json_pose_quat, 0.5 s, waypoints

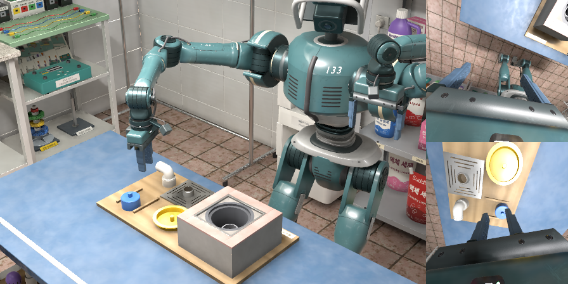R 544 -306 167, -1 0 -100, 96 29 -1, 36. L 314 274 351, 0 0 -100, 0 -100 0, 110. Base. Camera 1670 795 1090, -70 -53 -48, -59 80 -2
{"right": {"position": [0.544, -0.306, 0.167], "rotation": [0.004, -0.594, -0.804, 0.002], "gripper": 0.036}, "left": {"position": [0.314, 0.274, 0.351], "rotation": [0.000, -1.000, 0.000, 0.000], "gripper": 0.110}, "base": [0.000, 0.000, 0.000]}

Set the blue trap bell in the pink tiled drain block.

{"right": {"position": [0.570, -0.355, 0.092], "rotation": [0.001, -0.752, -0.659, 0.002]}, "left": {"position": [0.314, 0.274, 0.352]}}
